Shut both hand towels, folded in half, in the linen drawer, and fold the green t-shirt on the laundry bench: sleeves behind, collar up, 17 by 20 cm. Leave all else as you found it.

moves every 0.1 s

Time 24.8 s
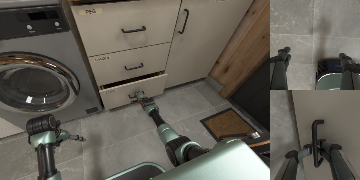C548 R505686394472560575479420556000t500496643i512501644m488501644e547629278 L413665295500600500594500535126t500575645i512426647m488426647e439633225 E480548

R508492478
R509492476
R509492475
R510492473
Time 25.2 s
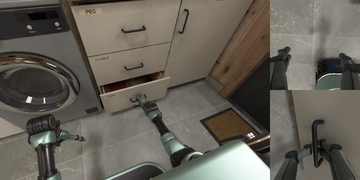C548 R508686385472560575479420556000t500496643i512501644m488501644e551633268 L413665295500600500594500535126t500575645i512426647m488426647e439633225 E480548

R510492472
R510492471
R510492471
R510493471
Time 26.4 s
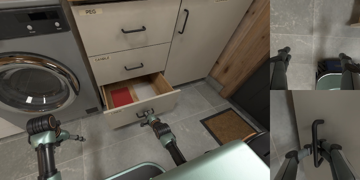C548 R521686352472559575479419555000t500496642i512501644m488501644e564633236 L413665295500600500594500535126t500575645i512426647m488426647e439633225 E480548

R507494479
R506494482
R504494489
hold
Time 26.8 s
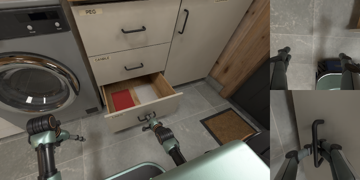C548 R523686346472559575479419555000t500496642i512501644m488501644e566631230 L413665295500600500594500535126t500575645i512426647m488426647e439633225 E480548

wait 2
R500494498
R501494496
R502494494
R502493493
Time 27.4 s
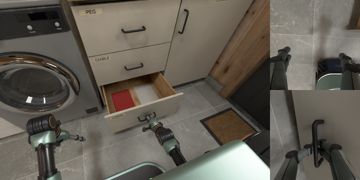C548 R523686345472559575479419555000t500496642i512501644m488501644e567631229 L413665295500600500594500535126t500575645i512426647m488426647e439633225 E480548

R502494493
R502494493
R502494493
R502494493
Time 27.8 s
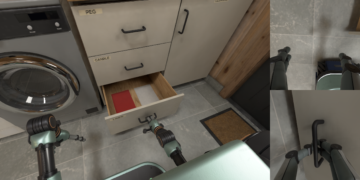C548 R524686343472559575479419555000t500496642i512501644m488501644e568630227 L413665295500600500594500535126t500575645i512426647m488426647e439633225 E480548

R502494493
R502494493
R502494493
R502494493
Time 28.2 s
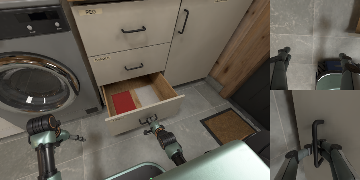C548 R525686340472559575479419555000t500496642i512501644m488501644e568629225 L413665295500600500594500535126t500575645i512426647m488426647e439633225 E480548

R502494492
R502494492
R502494493
R502494493
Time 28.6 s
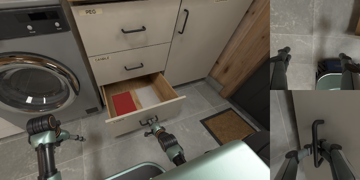C548 R526686338472559575479419555000t500496642i512501644m488501644e569628223 L413665295500600500594500535126t500575645i512426647m488426647e439633225 E480548

R502494493
R502494493
R502494493
R502494493
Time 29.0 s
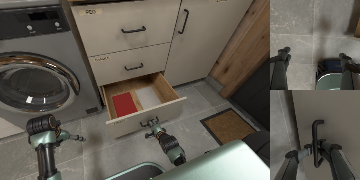C548 R526686336472559575479419555000t500496642i512501644m488501644e570627221 L413665295500600500594500535126t500575645i512426647m488426647e439633225 E480548

R502494493
R502494493
R502494493
R502494493
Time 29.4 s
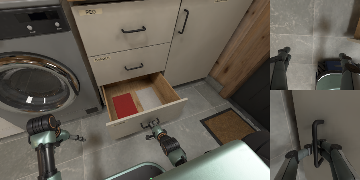C548 R527686333472559575479419555000t500496642i512501644m488501644e571626219 L413665295500600500594500535126t500575645i512426647m488426647e439633225 E480548

R502494493
R502494492
R502494492
R502494493
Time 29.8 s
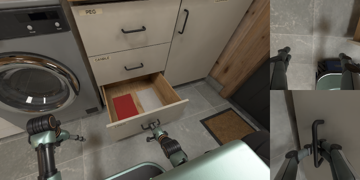C548 R528686331472559575479419555000t500496642i512501644m488501644e572625217 L413665295500600500594500535126t500575645i512426647m488426647e439633225 E480548

R502494493
R502494493
R502494493
R502494493
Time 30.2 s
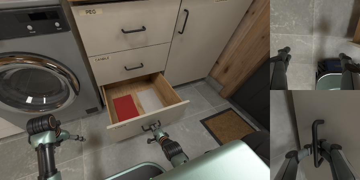C548 R529686329472559575479419555000t500496642i512501644m488501644e572624215 L413665295500600500594500535126t500575645i512426647m488426647e439633225 E480548

R502494493
R502494493
R502494492
R502494492
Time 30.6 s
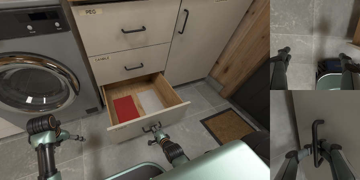C548 R530686326472559575479419555000t500496642i512501644m488501644e573623213 L413665295500600500594500535126t500575645i512426647m488426647e439633225 E480548

R502494493
R502494493
R502494493
R502494493
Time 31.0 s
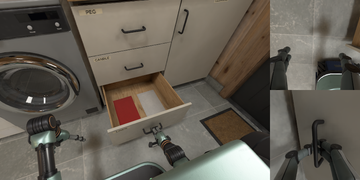C548 R531686324472559575479419555000t500496642i512501644m488501644e574621211 L413665295500600500594500535126t500575645i512426647m488426647e439633225 E480548

R502495493
R502495493
R502494492
R502494492
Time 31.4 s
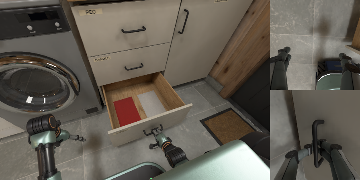C548 R532686322472559575479419555000t500496642i512501644m488501644e574620210 L413665295500600500594500535126t500575645i512426647m488426647e439633225 E480548

R502495493
R502495493
R502495492
R502495492
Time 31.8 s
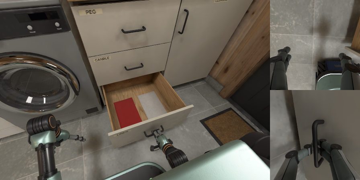C548 R533686319472559575479419555000t500497642i512501644m488501644e575619208 L413665295500600500594500535126t500575645i512426647m488426647e439633225 E480548

R502495493
R502495493
R502495492
R502495492
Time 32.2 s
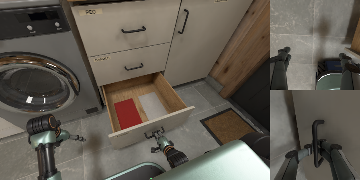C548 R533686318472559576479419555000t500496642i512501644m488501644e576618206 L413665295500600500594500535126t500575645i512426647m488426647e439633225 E480548

R500499500
hold
Ri500482489m500482489
hold
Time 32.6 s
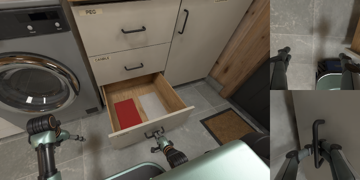C548 R533687318472559576479419555000t500498642i512500643m488500643e576618207 L413665295500600500594500535126t500575645i512426647m488426647e439633225 E480548

Rt500524484
hold
R500499500
hold
Rm500482489
hold
Rt500519488i500486492m500486492
Rt500505498i500497499m500497499
Rt500491503i500508502m500508502
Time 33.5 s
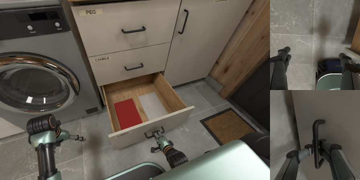C548 R533687318472559576479419555000t500498642i512501644m488501644e576618207 L413665295500600500594500535126t500575645i512426647m488426647e439633225 E480548

Rt500482503i500517503m500517503
Rt500477502i500522502m500522502
hold
hold
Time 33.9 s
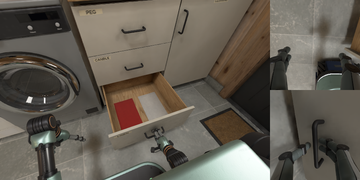C548 R533687318472559576479419555025t500478645i512520646m488520647e576618207 L413665295500600500594500535126t500575645i512426647m488426647e439633226 E480548

Rt500497500
hold
Rm500502500
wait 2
Ri500502500m500502500
Rm500502501
R500498500
Ri500502501m500502501
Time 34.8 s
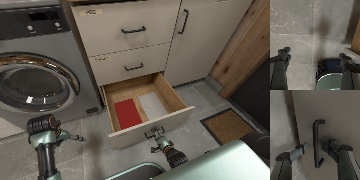C548 R533687318472559576479419555032t500474645i512524646m488524646e576618207 L413665295500600500594500535126t500575645i512426647m488426647e439633226 E480548

Rm500503501
hold
hold
R502492494
R505484487
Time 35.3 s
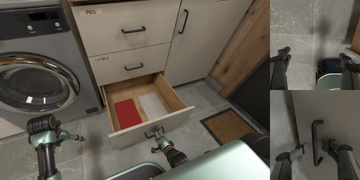C548 R534685316472559576479419555034t500474645i512525647m488526647e576617206 L413665295500600500594500535126t500575645i512426647m488426647e439633225 E480548

R507480481i500501500m500501500
R507480481i500499499m500499499
R506481482m500498499
R505484484i500499500
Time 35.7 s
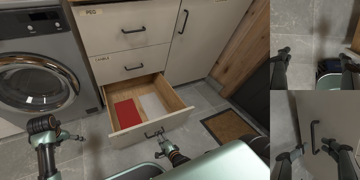C548 R537677309472559576479419555033t500474645i512525646m488525646e580610199 L413665295500600500594500535126t500575645i512426647m488426647e439633226 E480548

R503491491
R501496497
hold
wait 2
R500498500 L500498500
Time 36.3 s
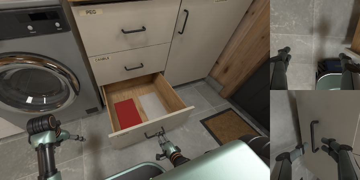C548 R537675308472559576479419555033t500474645i512525647m488525646e580607197 L413665295500600500594500535126t500575645i512426647m488426647e439633226 E480548

R500495500e501495500 L500495500e500495500
R501491500e501491500 L500491500e500491500
R500487500e500487500 L500487500e500487500
R500485500e500485500 L500485499e500485500
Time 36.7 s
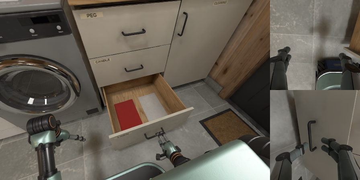C548 R537675308472559576479419555033t500474645i512525647m488525646e581608197 L413665296500600500594500535126t500575645i512426647m488426647e439634226 E480548

R500482500e500482500 L500481500e500482500
R500479499e501479500 L500478500e500479500
R500476499e500477499 L500476500e500478501
R500472500e501476499 L500473500e500478501
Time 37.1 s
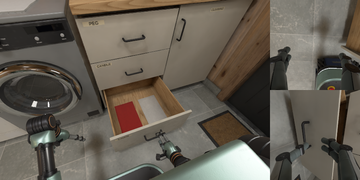C548 R537675308471559576479419555033t500474645i512525647m488525646e581607196 L413665296500600500594500535126t500575645i512426647m488426647e439633226 E480548

R500474500e501477499 L500474500e500478501
R500476500e501478500 L500476499e500478500
R500477500e500478500 L500476499e500478500
R500477500e500477500 L500477500e500477500
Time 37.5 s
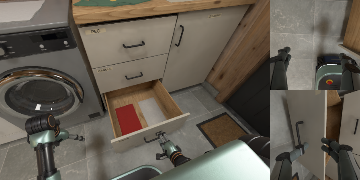C548 R537674308472559576479419555033t500474645i512525647m488525646e581607196 L413664295500600500594500535126t500575645i512426647m488426647e439633226 E480548

R500477500e500477500 L500477500e500477500
R500478500e500478500 L500478500e500478500
R500477500e500478500 L500477499e500479500
R500477499e500478500 L500476500e500478500
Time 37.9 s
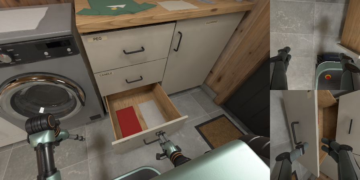C548 R537674308472559576479419555033t500474645i512525647m488525646e581608196 L413663295500600500594500535126t500575645i512426647m488426647e439634226 E480548

R500478499e500478500 L500478500e500478500
R500477499e500478500 L501477500e501478500
R500477500e500478500 L501478499e501478500
R500476500e501478500 L500476499e500478500
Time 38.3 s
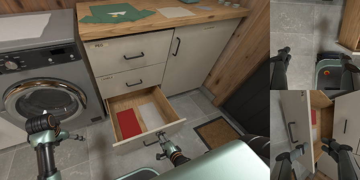C548 R537674308472559576479419555033t500474645i512525647m488525646e581608196 L413664295500600500594500535126t500575645i512426647m488426647e439634226 E480548

R500478500e500478500 L500477500e499478500
R500479500e500479500 L500478500e500478500
R500477500e500478500 L500477500e500479500
R500476500e501477500 L500477499e500477500
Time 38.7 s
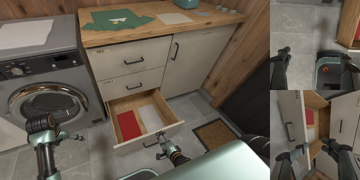C548 R537674308472559576479419555033t500474645i512525647m488525646e581608196 L413663295500600500594500535126t500575645i512426647m488426647e439634226 E480548

R500476499e501477500 L500476500e500477500
R500477499e500477500 L500477500e500477500
R500476500e500477500 L500476500e500478500
R500478500e500478500 L500478499e500478500
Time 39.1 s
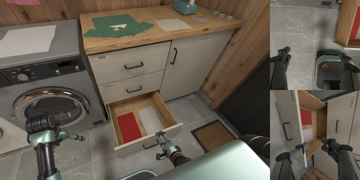C548 R537674308472559576479419555033t500474645i512525647m488525646e581608196 L413663296500600500594500535126t500575645i512426647m488426647e439634226 E480548

R500477500e501478500 L500477499e500479500
R500478499e500477500 L500477500e500477500
R501478499e500478500 L500477500e500478500
R500478500e500479500 L500478500e500479500
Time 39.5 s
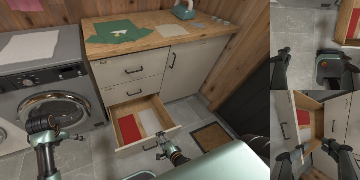C548 R537674308472559576479419555033t500474645i512525647m488525646e581608196 L413664296500600500594500535126t500575645i512426647m488426647e439634226 E480548

R500477500e501479500 L500477499e500479500
R500477500e500478500 L500477499e500478500
R500478499e500478500 L500478499e500478500
R500477499e500478500 L500478500e500479500
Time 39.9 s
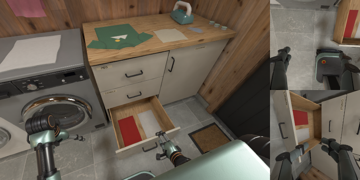C548 R537674308472559576479419555033t500474645i512525647m488525646e581607196 L413664295500600500594500535126t500575645i512426647m488426647e439633226 E480548

R500478500e500479500 L500478500e500478500
R500477500e501478500 L501477500e501478500
R500477500e500478500 L501477500e501478500
R500478499e500478500 L500477499e500478500
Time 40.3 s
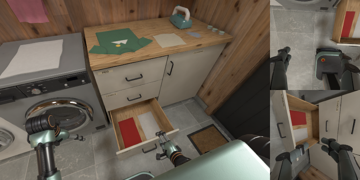C548 R537674308472559576479419555033t500474645i512525647m488525646e581608196 L413663296500600500594500535126t500575645i512426647m488426647e439634226 E480548

R500479499e500479500 L500478499e500478500
R500479500e500479500 L500479499e500479500
R500480500e500479501 L500480500e500479500
R500483500e500480501 L500483500e500479498
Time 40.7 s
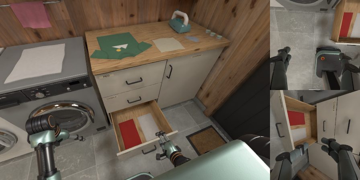C548 R537674308472559576479419555033t500474645i512525647m488525646e581607196 L413664295500600500594500535126t500575645i512426647m488426647e439633226 E480548

R500486499e500483501 L500486500e501482498
R500489499e500489501 L500490499e501488499
R500493500e500494500 L500493499e500494500
R500496500
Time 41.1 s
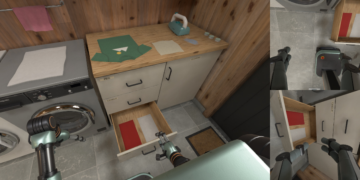C548 R537676308472559576479419555033t500474645i512525647m488525646e580607197 L413665295500600500594500535126t500575645i512426647m488426647e439633225 E480548

hold
hold
R501498499 L500497500
R501494499e501495500 L500494500e500495500
R500489500e500490500 L501490500e501490500
